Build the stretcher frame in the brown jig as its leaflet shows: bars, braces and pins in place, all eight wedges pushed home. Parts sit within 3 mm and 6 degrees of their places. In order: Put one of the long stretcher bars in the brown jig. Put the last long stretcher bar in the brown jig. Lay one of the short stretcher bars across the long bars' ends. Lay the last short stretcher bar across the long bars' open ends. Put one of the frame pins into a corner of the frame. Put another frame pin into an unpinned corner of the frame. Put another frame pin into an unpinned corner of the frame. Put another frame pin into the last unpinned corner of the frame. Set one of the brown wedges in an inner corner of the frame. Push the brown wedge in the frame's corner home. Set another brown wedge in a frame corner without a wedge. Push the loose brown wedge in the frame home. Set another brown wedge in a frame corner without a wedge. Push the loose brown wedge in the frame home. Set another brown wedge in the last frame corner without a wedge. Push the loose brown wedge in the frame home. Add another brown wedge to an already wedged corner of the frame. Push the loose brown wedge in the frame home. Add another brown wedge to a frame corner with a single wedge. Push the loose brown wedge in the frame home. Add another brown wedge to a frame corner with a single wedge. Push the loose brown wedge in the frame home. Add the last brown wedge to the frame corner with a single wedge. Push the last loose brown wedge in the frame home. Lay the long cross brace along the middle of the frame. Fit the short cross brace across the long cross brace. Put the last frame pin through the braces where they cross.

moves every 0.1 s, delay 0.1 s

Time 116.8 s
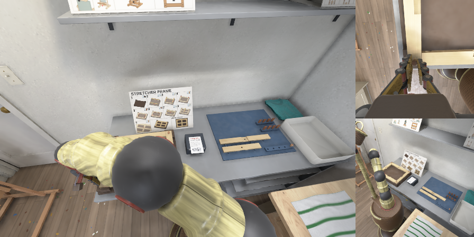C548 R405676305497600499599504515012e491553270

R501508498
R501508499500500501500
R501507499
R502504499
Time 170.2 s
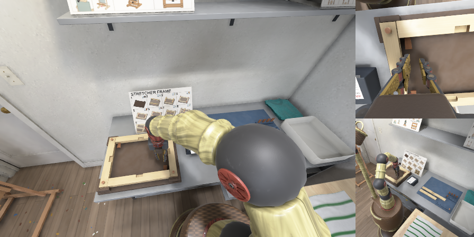C548 R480673337498600499400498498023e532544269

R534478509496535506500
R535480509496537506500
R534481509497538506500
R535483509497538506500
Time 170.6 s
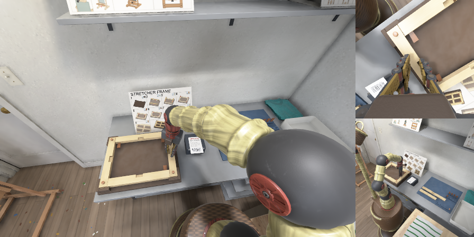C548 R494665341486599497414490551023e541541262

R535484509496538505500
R536487509495538505500
R535488510495537506500
R535490509494537507500
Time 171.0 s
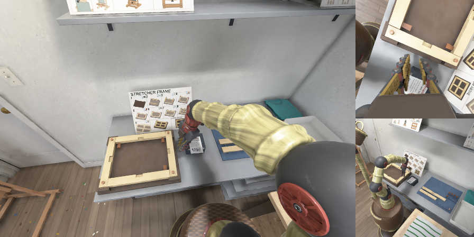C548 R509659346476597501457488590023e546539257

R535490509494537506500
R536493509493537506500
R536495509492537507500
R536497509492537507500
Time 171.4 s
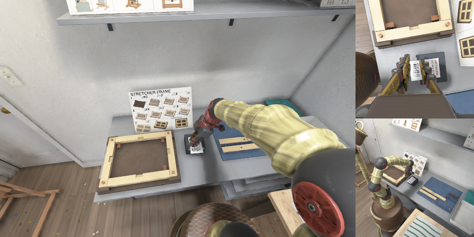C548 R524657350467594507513498599023e549539256

R536497509492537508500
R536498509492536509500
R537499510492536509500
R537499510492536510500
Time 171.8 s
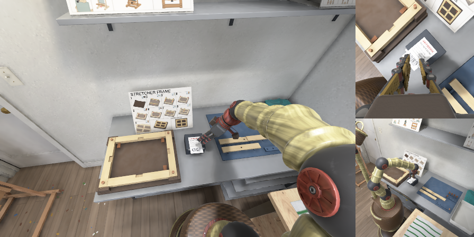C548 R540656355460590516563515576023e551539257

R537498510492536511500
R538499510491536511500
R538499510491535512500
R538499510492535513500
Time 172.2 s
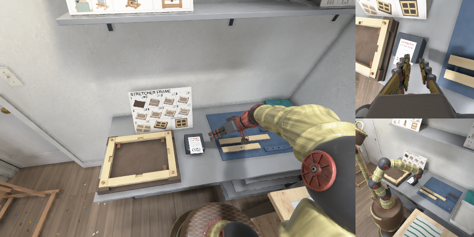C548 R556656360455585527588537530023e555539261

R539498511492535514500
R540498511493535515500
R540499511493534516500
R540499511493534517500
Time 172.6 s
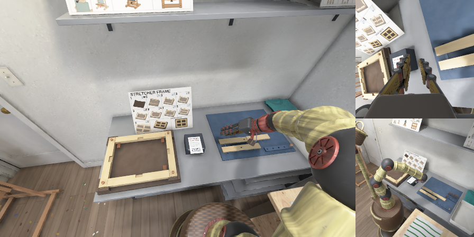C548 R573656365453578542578558479023e561540265

R541498512493533518500
R541498512494533518500
R542499512494533519500
R542498511495532521500
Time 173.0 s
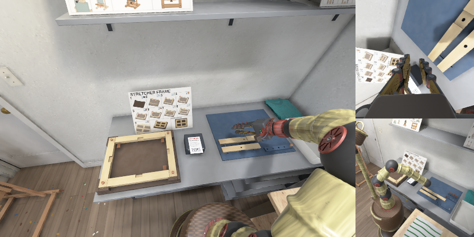C548 R592656370456570557538572442023e569542269

R543499512495531522500
R543500512495531522500
R543502513496531523500
R543504513496530524500
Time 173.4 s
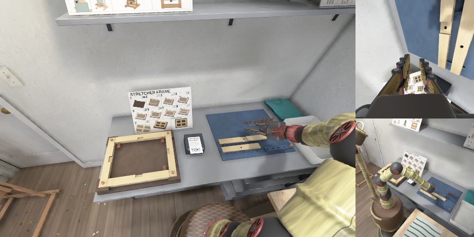C548 R611656376464560571482570431023e579546273

R544509512496529525500
R545512513497528526500
R544516513496528526500
R543519513496527527500
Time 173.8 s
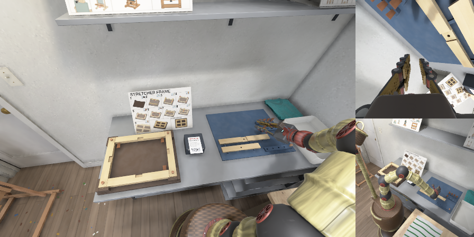C548 R631662382473553580431547446023e592552279

R543523512497526528500
R544528512499525528500
R542530512504523526500
R537531511507520521500
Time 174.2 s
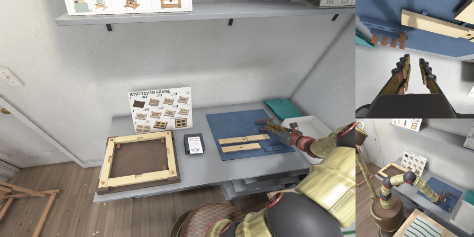C548 R651674387482544588404510476023e607565286

R522529506506512512500
R506523502503505504500
R498512500
hold
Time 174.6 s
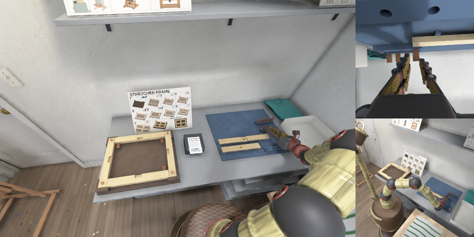C548 R656685389487538592401499487023e613575289

hold
hold
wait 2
R498498499
R497498499
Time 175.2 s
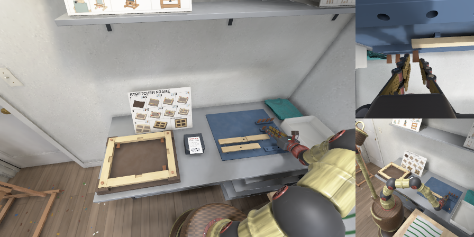C548 R657685389488538592401500487023e614575290

hold
hold
hold
R498500505
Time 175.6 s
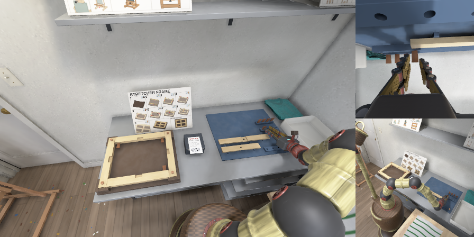C548 R656685389488538592401500487023e613575290

R497502511
R497504513
R498503511
R498500506
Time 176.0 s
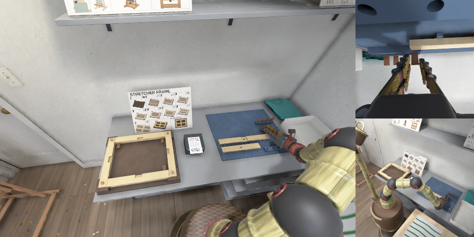C548 R655687394488538592401500487023e613577293

R499498501
hold
hold
hold
hold
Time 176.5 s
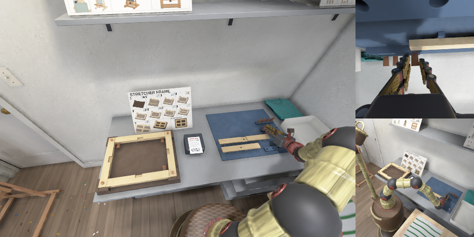C548 R655687395488538592401500487023e613578293

R499498499500500500477
hold
hold
hold
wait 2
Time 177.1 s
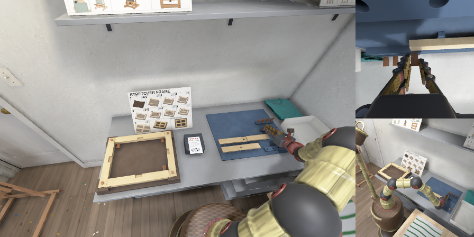C548 R655687395488538592401500487020e613578293

hold
hold
hold
hold
R499484499
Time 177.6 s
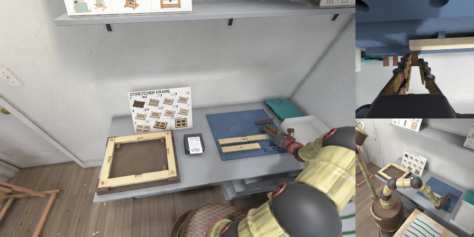C548 R655687395488538592401500487019e613578293

R499469499
R498460499
R494462498500498498500
R481466494498493494500
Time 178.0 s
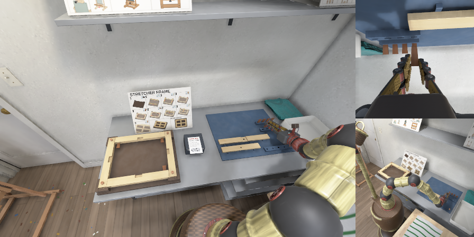C548 R655675395488538592401500487019e610571291

R466470490497488489500
R451475486498482484500
R441480484500478480500
R438483483502476478500
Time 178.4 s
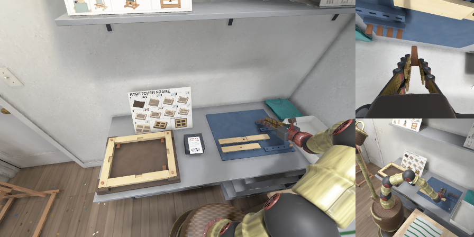C548 R635663389477545586410523464019e596556284

R437485483504474478500
R436487482505473479500
R436488482506472480500
R436490482507471481500
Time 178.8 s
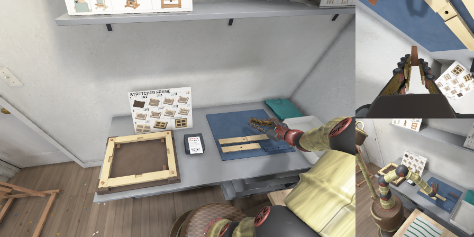C548 R609657382461549578441552438019e583549278

R436493482508470481500
R436495481508468481500
R436497481509467482500
R436498481510467484500
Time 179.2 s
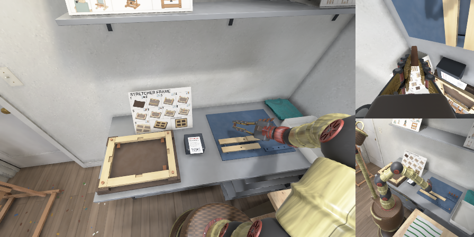C548 R582655375444554563490571430019e573545274

R437499481511466485500
R438499481512465485500
R440499482512465486500
R441499482513465488500
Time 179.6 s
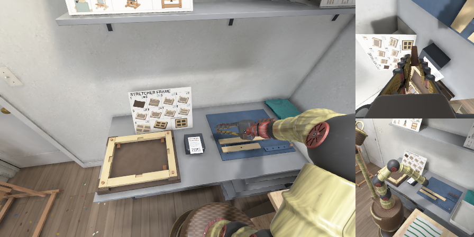C548 R558656368432559544534578446019e567544273

R443499483514465490500
R445499483514465491500
R446498483514464491500
R447498483514464493500
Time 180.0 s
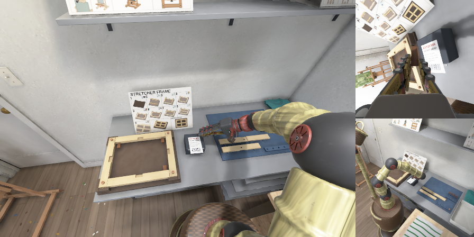C548 R531656360426566516566575495019e558543273

R448499484514464494500
R450500484514464495500
R450499484515464497500
R451499484515464498500
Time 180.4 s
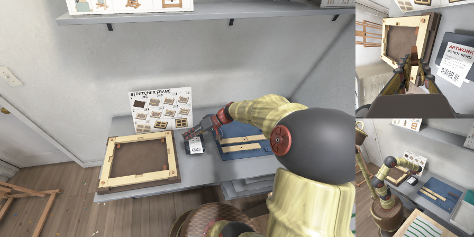C548 R509656353431572491561565546019e551544276

R451499484515464498500
R452499485514464499500
R452499485514464501500
R452499485514464502500
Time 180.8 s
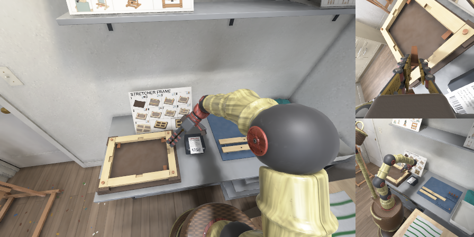C548 R488656347443577473527549583019e543545280

R453501485513465502500
R452502485512465503500
R451504485512464504500
R451506485512464504500
